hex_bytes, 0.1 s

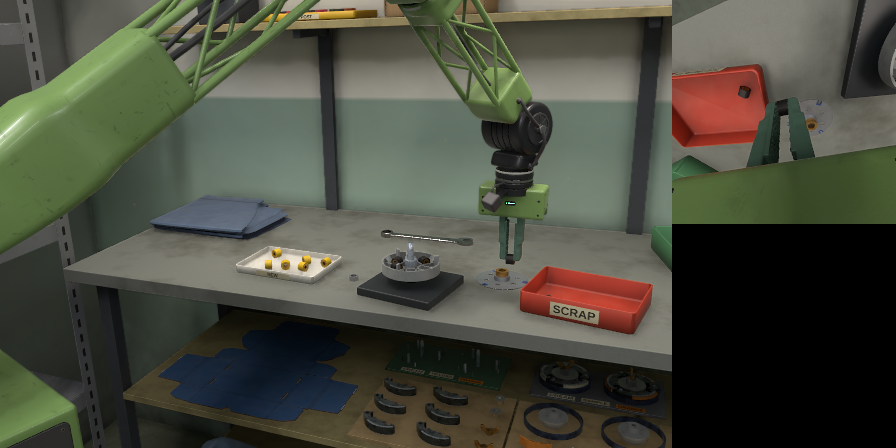R 294 434 1136, -1 100 0, -90 -1 44, 13. Base. Camera 511, -1 30 96, 100 4 0

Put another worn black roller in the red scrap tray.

7AF70D8658017FF88AFFF800800800
